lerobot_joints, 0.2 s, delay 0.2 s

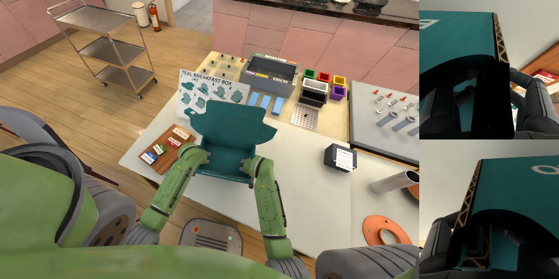R joints -16 -30 37 94 146 93 79, 449 -119 856, 41 1 -91, 1 100 1, 5, tips 18 -12 129, 18 9 128, -18 9 129, -18 -12 129. L joints -12 -45 61 78 17 -81 -53, 452 140 859, 44 1 -90, 0 100 1, 5, tips 18 10 129, 18 -11 128, -18 -11 128, -18 10 130. Torso joints 784. Base. Camera 96 12 1617, 52 12 -85, 21 -98 0
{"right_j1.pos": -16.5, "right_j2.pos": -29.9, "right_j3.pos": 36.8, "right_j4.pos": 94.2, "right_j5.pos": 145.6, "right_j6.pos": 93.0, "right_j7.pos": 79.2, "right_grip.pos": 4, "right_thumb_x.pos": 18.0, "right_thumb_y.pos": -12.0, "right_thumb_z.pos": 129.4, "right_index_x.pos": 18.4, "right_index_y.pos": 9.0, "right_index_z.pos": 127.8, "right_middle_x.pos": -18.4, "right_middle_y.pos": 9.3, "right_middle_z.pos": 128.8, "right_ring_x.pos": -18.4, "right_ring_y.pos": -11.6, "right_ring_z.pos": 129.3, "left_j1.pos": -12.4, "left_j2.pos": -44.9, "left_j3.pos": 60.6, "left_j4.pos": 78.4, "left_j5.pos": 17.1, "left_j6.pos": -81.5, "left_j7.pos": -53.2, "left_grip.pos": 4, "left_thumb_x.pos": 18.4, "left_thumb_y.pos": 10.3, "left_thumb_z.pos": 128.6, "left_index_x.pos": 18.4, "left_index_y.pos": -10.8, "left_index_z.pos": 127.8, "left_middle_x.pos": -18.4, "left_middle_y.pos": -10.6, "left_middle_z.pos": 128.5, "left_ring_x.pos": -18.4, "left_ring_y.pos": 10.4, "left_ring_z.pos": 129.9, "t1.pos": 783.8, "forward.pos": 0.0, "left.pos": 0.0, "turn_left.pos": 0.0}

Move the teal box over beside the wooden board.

{"right_j1.pos": -16.5, "right_j2.pos": -29.8, "right_j3.pos": 36.8, "right_j4.pos": 94.1, "right_j5.pos": 145.6, "right_j6.pos": 93.0, "right_j7.pos": 79.1, "right_grip.pos": 0, "right_thumb_x.pos": 18.1, "right_thumb_y.pos": -6.9, "right_thumb_z.pos": 126.4, "right_index_x.pos": 18.4, "right_index_y.pos": -2.0, "right_index_z.pos": 119.8, "right_middle_x.pos": -18.4, "right_middle_y.pos": 1.3, "right_middle_z.pos": 124.8, "right_ring_x.pos": -18.4, "right_ring_y.pos": -2.0, "right_ring_z.pos": 124.2, "left_j1.pos": -12.4, "left_j2.pos": -44.8, "left_j3.pos": 60.6, "left_j4.pos": 78.4, "left_j5.pos": 17.1, "left_j6.pos": -81.4, "left_j7.pos": -53.4, "left_grip.pos": 0, "left_thumb_x.pos": 18.2, "left_thumb_y.pos": 6.3, "left_thumb_z.pos": 125.8, "left_index_x.pos": 16.4, "left_index_y.pos": -1.8, "left_index_z.pos": 121.8, "left_middle_x.pos": -20.4, "left_middle_y.pos": -4.6, "left_middle_z.pos": 125.5, "left_ring_x.pos": -20.4, "left_ring_y.pos": 1.4, "left_ring_z.pos": 124.9, "t1.pos": 783.9, "forward.pos": 0.4, "left.pos": 0.3, "turn_left.pos": 0.0}
